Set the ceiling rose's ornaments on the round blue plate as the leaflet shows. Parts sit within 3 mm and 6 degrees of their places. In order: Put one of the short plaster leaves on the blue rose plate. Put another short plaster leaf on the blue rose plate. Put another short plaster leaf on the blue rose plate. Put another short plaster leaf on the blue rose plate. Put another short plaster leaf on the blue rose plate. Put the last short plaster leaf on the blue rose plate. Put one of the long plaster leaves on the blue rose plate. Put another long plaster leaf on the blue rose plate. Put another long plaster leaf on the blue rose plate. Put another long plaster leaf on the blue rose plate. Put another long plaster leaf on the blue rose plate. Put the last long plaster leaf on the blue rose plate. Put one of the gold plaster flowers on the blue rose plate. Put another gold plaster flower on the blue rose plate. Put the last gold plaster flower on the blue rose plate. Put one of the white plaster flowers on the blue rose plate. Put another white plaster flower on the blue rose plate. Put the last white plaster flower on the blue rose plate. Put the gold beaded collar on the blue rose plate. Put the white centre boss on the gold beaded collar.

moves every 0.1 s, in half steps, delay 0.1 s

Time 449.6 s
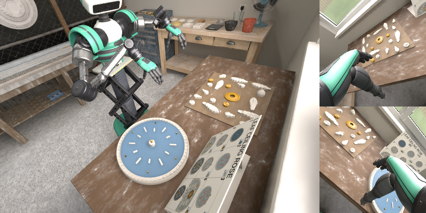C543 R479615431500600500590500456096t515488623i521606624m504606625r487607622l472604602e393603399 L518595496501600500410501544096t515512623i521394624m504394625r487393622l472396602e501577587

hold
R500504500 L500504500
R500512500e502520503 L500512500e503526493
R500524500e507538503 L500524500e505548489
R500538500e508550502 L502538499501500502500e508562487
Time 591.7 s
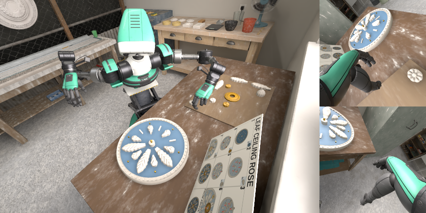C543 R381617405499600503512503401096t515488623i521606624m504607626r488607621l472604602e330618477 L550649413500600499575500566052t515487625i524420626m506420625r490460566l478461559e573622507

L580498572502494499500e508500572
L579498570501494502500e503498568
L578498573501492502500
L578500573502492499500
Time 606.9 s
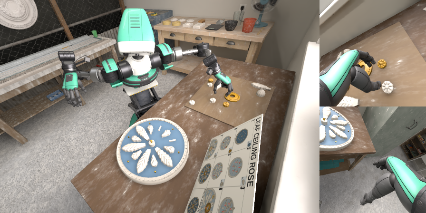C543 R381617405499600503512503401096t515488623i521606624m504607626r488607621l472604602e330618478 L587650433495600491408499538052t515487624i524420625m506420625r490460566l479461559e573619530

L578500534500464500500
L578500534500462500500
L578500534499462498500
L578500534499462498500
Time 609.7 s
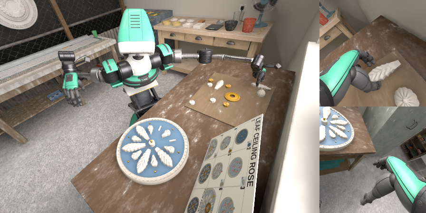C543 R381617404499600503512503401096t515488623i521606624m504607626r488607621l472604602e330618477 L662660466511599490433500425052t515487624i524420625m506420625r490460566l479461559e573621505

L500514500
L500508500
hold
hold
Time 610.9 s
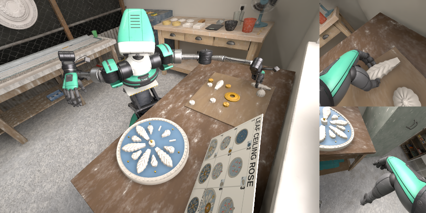C543 R381617404499600503512503401096t515488623i521606624m504607626r488607621l472604602e330618477 L662664466511599490433500425039t515479624i523425625m506426625r490460563l479461557e573623505

Lr500500497
Lr500500497l500500498
Lt502472492i498515497r500500497l500500498
L498496501
L497482499
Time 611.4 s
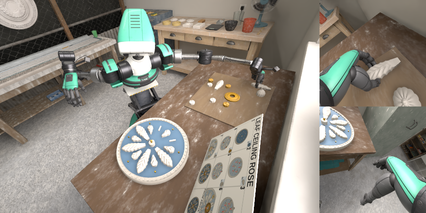C543 R381617404499600503512503401096t515488623i521606624m504607626r488607621l472604602e330618477 L662664466511599490433500425039t515480624i524426625m507427625r491460559l479460553e573623505

L498462497m499513496r499499498l500499499e497480499
L487444480500504500500e497476495
L473434463500508500500e497476495
L454448442500512500500t503472492r500498499l500499499e497484499
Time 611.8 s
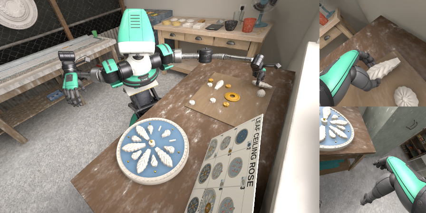C543 R381617404499600503512503401096t515488623i521606624m504607626r488607621l472604602e330618477 L661657464511599490433500426039t515479624i524425625m506427625r490460557l479460552e573619505

L439468428500514500500e499492498
L429486420500516500500
L425496420500516500500
L421500423500516500500
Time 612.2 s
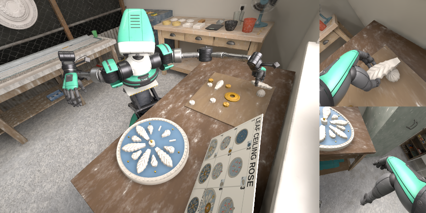C543 R381617404499600503512503401096t515488623i521606624m504607626r488607621l472604602e330618477 L649649449510599489425500433039t515479624i524425625m506427625r490458556l478459551e573617504

L418500425500518500500
L415500427499518503500
L415500432499518503500e495498479
L414500433501518502500e493496476
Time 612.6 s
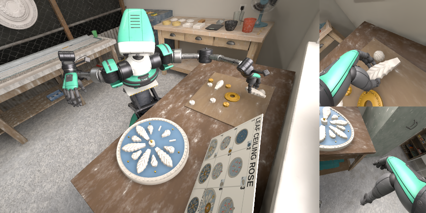C543 R381617404499600503512503401096t515488623i521606624m504607626r488607621l472604602e330618477 L629649431508599488417500445039t515479624i524425625m506427625r490458556l478459551e572619500

L412498434500516500500e491498472
L410500435498516501500e490502471
L409500440500518500500e489502469
L408498442501518502500e487502466
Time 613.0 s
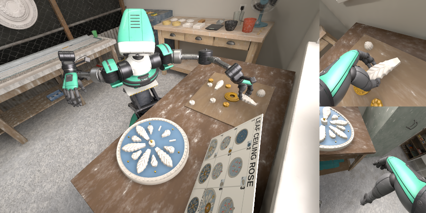C543 R381617404499600503512503401096t515488623i521606624m504607626r488607621l472604602e330618477 L612649418507599487411500454039t515479624i524425625m506427625r490458556l478459551e570619496

L404498444501518502500e485500464
L404500447498518501500e484502462
L405498448498518501500e482500462
L402498451500518500500e478500460
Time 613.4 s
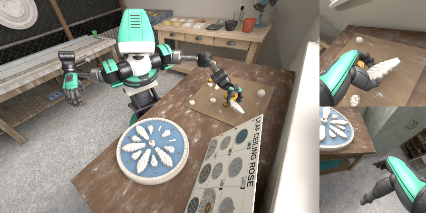C543 R381617404499600503512503401096t515488623i521606624m504607626r488607621l472604602e330618477 L592650406505599486406501467039t515479624i524425625m506427625r490458556l478459551e567619488

L399500454501518502500e477500458
L399498454501518502500e474496457
L399500457500520500500e473482460
L397498461498520501500e472462466
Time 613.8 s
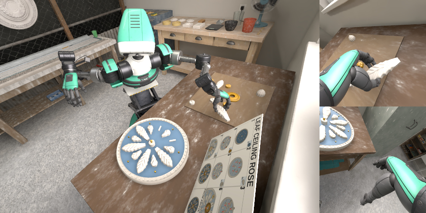C543 R381617404499600503512503401096t515488623i521606624m504607626r488607621l472604602e330618477 L571650396503599486402500479039t515479624i524425625m506427625r490458556l478459551e562619479

L397498466498520501500e468456464
L396498467500520500500e465464466
L395500469501520502500e460470462
L394498472501520502500e458478463
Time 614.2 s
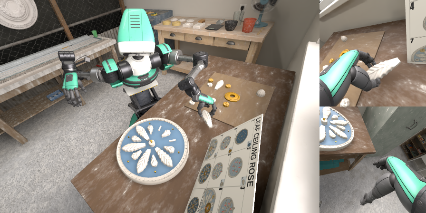C543 R381617405499600503512503401096t515488623i521606624m504607626r488607621l472604602e330618477 L548650387502599486400501494039t515479624i524425625m506427625r490458556l478459551e555611471

L393498478500522500500e458490463
L391498482498522501500e458486466
L391498484498522501500e453474469
L391498489500522500500e455484472
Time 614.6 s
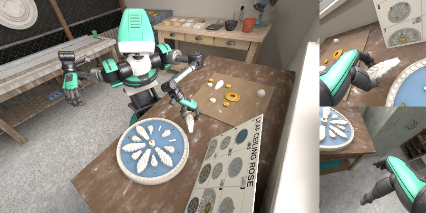C543 R381617404499600503512503401096t515488623i521606624m504607626r488607621l472604602e330618477 L525650382499599486400501510039t515479624i524425625m506427625r490458556l478459551e546607463

L390496494500524500500e452488472
L392502500501524502500
L397500504499524503500
L415512506498520501500
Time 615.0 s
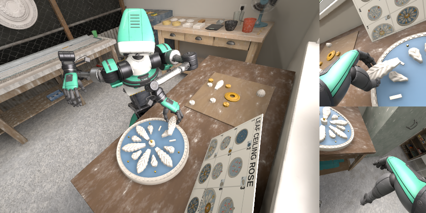C543 R381617404499600503512503401096t515488623i521606624m504607626r488607621l472604602e330618478 L499650380497599487404501529039t515479624i524425625m506427625r490458556l478459551e533605455

L438520508500514500500
L463526506500508500500
L481524503
L492514503499502503500
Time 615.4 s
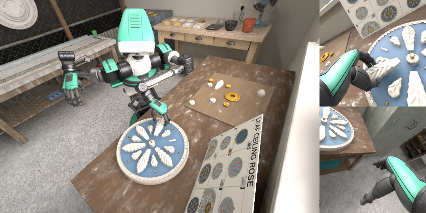C543 R381617404499600503512503401096t515488623i521606624m504607626r488607621l472604602e330618478 L487654381496599487407501537039t515479624i524425625m506427625r490458556l478459551e530606453

L498504501
hold
hold
L501508502500502500500
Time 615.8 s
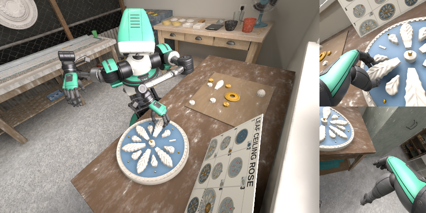C543 R381617404499600503512503401096t515488623i521606624m504607626r488607621l472604602e330618478 L486656382494599487408500538039t515479624i524425625m506427625r490458556l478459551e530608453

L501516502500504500500
L501518502e503502501
L503516501
L501512502
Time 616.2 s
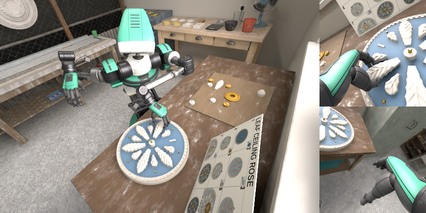C543 R381617404499600503512503401096t515488623i521606624m504607626r488607621l472604602e330618478 L486659382494599487408500540039t515479624i524425625m506427625r490458556l478459551e531608453

L501510502
hold
L500500500
hold
hold
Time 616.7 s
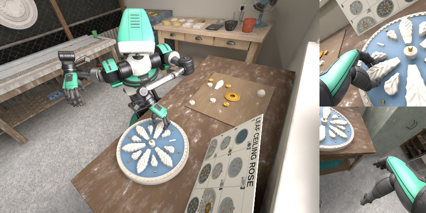C543 R381617404499600503512503401096t515488623i521606624m504607626r488607621l472604602e330618478 L486661382494599487408500540039t516480624i524425625m506427625r490458556l478459551e531609453

Lt501485497i499508499m500506499
L498500501t500499500i500501500m500501500
Lt500501500i500499500m500499500
Lt500501500i500498500m500499500
Lt500501500i500498500m500498500
Lt500502500i500497500m500497500
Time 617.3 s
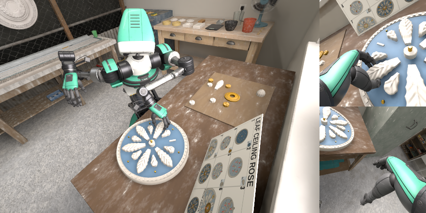C543 R381617404499600503512503401096t515488623i521606624m504607626r488607621l472604602e330618477 L486661382494599487408500540044t515482625i524423625m506424625r490458556l478459551e531609453

Lt500502500i500498500
L500496500t500503500i499500500m500499500r500501502l500501501
L500482500t500501500i500502500r500501504
L504464502t500503500i500499500m500498500l501502505
L522450512502502499500i500498500r500501506l501501504
L547446524m500498500
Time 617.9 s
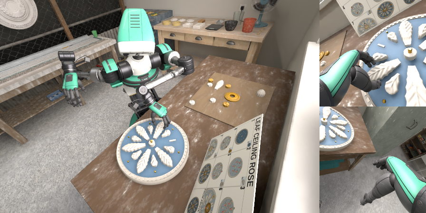C543 R381617404499600503512503401096t515488623i521606624m504607626r488607621l472604602e330618478 L486657382494599487408500540048t515485625i524422625m506422625r490459560l478460553e531608453

L572460536502504499500r500500504l500500502e565476543
L589480546502506499500r500500502e578484556
L597492551502506499500r500500502l500500502e582494565
L598496552503504498500l500500502e580502572
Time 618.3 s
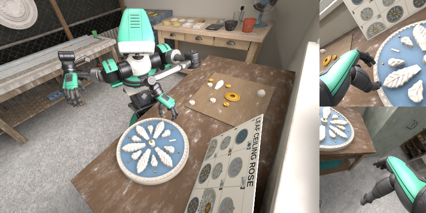C543 R381617404500600503512503401096t515488623i521606624m504607626r488607621l472604602e330618477 L500649389495599488410500543052t515487625i524420625m506420625r490460565l479461557e544603462

L596498553503504498500e573506576
L595498552503506498500e567508582
L595500555504506499500e558506586
L592498558504506499500
